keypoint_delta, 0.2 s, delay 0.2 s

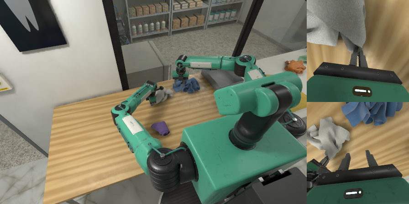R 178 830 922, 1 100 0, 100 -1 -4, 49. L -39 975 858, -1 100 7, 30 7 -95, 7. Base. Camera 990, -2 74 67, 100 2 0

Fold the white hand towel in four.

R503496499500500501500500498 L501484501501500497498499505 B500500500
